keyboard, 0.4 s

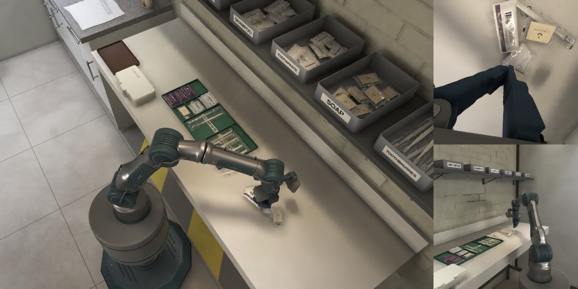R 204 1350 669, 3 100 1, 93 -3 37, 0. Base. Camera 1422, 0 81 58, 100 0 0

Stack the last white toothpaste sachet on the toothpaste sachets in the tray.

> a11 f45 s7 e6 l1
